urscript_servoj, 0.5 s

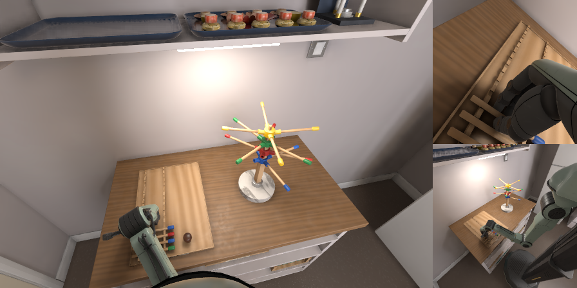R joints -28 1 117 -12 -93 23, 487 192 28, -16 0 -99, 99 2 -16, 5, tips 19 41 149, 31 65 150, 8 65 149, -13 48 73. Torso joints 696. Base. Head -11 43. Camera 111 -16 821, 72 -14 -68, -19 -98 0
servoj([-0.4875, 0.0208, 2.0492, -0.2143, -1.6254, 0.4096])
rq_move(243)
set_thumb([0.019, 0.041, 0.149])
set_index([0.031, 0.065, 0.150])
set_middle([0.008, 0.065, 0.149])
set_ring([-0.013, 0.048, 0.073])
set_torso([0.696])
set_base([0.000, 0.000, 0.0000])
set_head([-0.1914, 0.7520])

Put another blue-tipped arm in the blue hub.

servoj([-0.4873, 0.0282, 2.0651, -0.2140, -1.6493, 0.4029])
rq_move(255)
set_thumb([0.020, 0.054, 0.145])
set_index([0.030, 0.059, 0.147])
set_middle([0.008, 0.062, 0.148])
set_ring([-0.013, 0.050, 0.069])
